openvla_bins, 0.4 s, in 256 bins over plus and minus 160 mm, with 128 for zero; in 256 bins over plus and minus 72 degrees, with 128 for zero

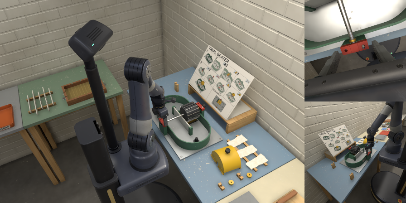R 61 107 1493, 16 70 70, 43 58 -69, 78. Base. Camera 1212, -7 -74 -67

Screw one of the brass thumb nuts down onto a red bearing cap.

172 156 73 125 116 119 111 128 128 128
